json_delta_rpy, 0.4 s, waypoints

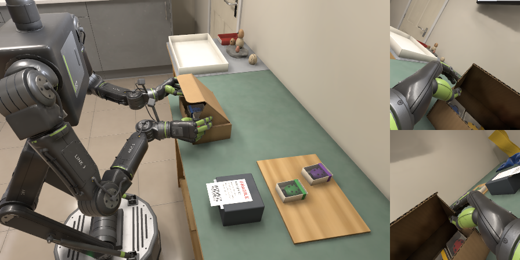R 499 -50 942, 90 41 -14, 43 -85 30, 1, tips 16 38 124, 24 56 127, 7 51 125, -10 43 56, -22 42 51. L 466 171 942, 92 -37 -15, -40 -86 -31, 15, tips 15 -32 124, 24 -62 125, 6 -62 125, -10 -41 65, -21 -39 60. Base. Camera 323 -775 1516, 14 76 -64, 98 -18 0

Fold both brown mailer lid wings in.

{"right": {"position": {"x": -0.4, "y": 1.6, "z": -3.3}, "rotation": {"roll": -0.5, "pitch": 0.6, "yaw": 0.4}, "grip": 0.00, "thumb": {"thumb_x": -1.6, "thumb_y": 10.3, "thumb_z": -3.6}, "index": {"index_x": -3.2, "index_y": -13.1, "index_z": -4.8}, "middle": {"middle_x": 0.0, "middle_y": -2.0, "middle_z": -1.0}, "ring": {"ring_x": 0.0, "ring_y": -0.4, "ring_z": 0.1}, "little": {"little_x": 0.6, "little_y": -0.9, "little_z": 0.6}}, "left": {"position": {"x": -3.1, "y": 40.8, "z": 41.9}, "rotation": {"roll": 4.8, "pitch": 2.0, "yaw": -6.3}, "grip": 0.68, "thumb": {"thumb_x": 0.0, "thumb_y": 27.5, "thumb_z": 0.1}, "index": {"index_x": 0.4, "index_y": -26.4, "index_z": 0.7}, "middle": {"middle_x": 0.0, "middle_y": -27.1, "middle_z": 0.1}, "ring": {"ring_x": 0.0, "ring_y": -0.1, "ring_z": 0.8}, "little": {"little_x": 0.3, "little_y": -0.1, "little_z": -0.5}}, "base": {"forward": -0.1, "left": 0.0, "turn_left": 0.0}}
